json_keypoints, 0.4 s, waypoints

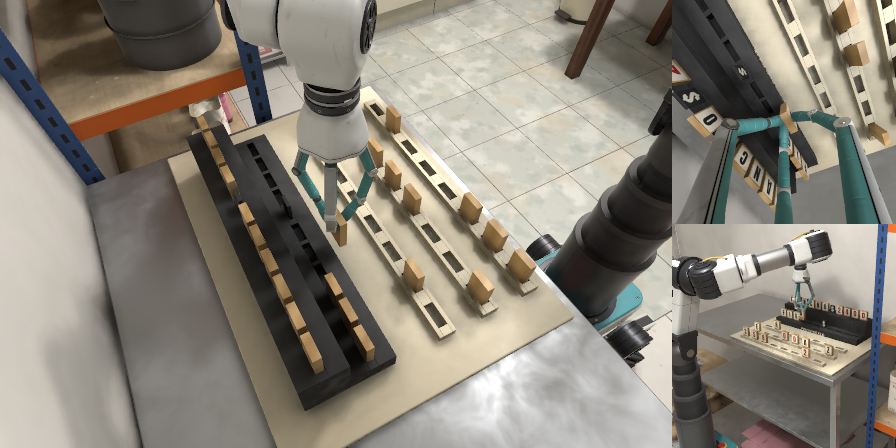R 602 -138 944, 7 2 -100, -50 86 -1, 5, tips 0 -5 198, 15 9 199, -4 2 198. Base. Camera 749 209 1457, -23 -53 -81, -89 46 -5
{"arm": {"points": [593.7, -140.6, 1063.4, 608.0, -148.5, 943.9, 595.3, -126.8, 943.6], "thumb": [0.0, -4.9, 198.4], "index": [14.8, 9.2, 199.5], "middle": [-4.1, 2.0, 198.5]}, "base": [0.0, 0.0, 0.000]}

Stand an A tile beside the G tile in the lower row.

{"arm": {"points": [635.9, -112.1, 1037.9, 651.2, -118.9, 918.4, 639.2, -98.4, 918.1], "thumb": [0.0, 7.1, 194.1], "index": [-4.2, -2.1, 191.7], "middle": [11.8, -6.3, 190.7]}}
